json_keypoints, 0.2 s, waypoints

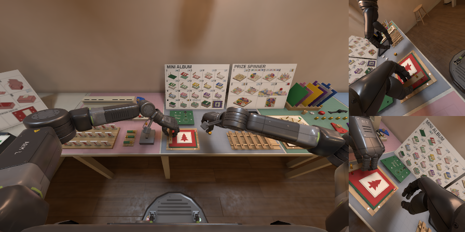R 440 -169 103, 0 0 -100, 96 26 0, 9, tips 15 35 124, 24 59 126, 6 59 125, -10 40 66, -21 39 60. L 440 20 46, 1 -2 -100, 3 100 -2, 14, tips 15 -32 124, 24 -61 125, 6 -61 125, -10 -42 57, -21 -42 52. Base. Head 0 47. Camera 84 -1 605, 66 0 -75, 0 -100 0
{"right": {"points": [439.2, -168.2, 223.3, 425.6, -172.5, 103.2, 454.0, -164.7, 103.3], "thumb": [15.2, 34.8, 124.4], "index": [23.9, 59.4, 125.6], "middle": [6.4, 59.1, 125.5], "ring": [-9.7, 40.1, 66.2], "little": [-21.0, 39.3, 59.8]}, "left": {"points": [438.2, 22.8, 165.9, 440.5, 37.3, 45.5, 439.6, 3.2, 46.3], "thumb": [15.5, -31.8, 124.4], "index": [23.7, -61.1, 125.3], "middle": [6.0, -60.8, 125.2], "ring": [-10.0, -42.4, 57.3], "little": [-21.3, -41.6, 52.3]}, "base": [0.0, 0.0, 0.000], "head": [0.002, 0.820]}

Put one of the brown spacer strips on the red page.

{"right": {"points": [439.3, -168.2, 223.3, 425.6, -172.5, 103.3, 454.0, -164.7, 103.4], "thumb": [15.3, 34.5, 124.5], "index": [23.4, 59.1, 126.0], "middle": [6.5, 59.3, 125.6], "ring": [-9.7, 40.1, 66.5], "little": [-20.5, 39.3, 59.3]}, "left": {"points": [438.2, 23.1, 149.8, 440.2, 29.8, 29.5, 439.6, 9.3, 30.1], "thumb": [15.7, -39.0, 122.4], "index": [23.7, -58.0, 124.3], "middle": [5.9, -57.7, 124.1], "ring": [-10.0, -42.4, 58.1], "little": [-21.4, -40.6, 52.3]}}
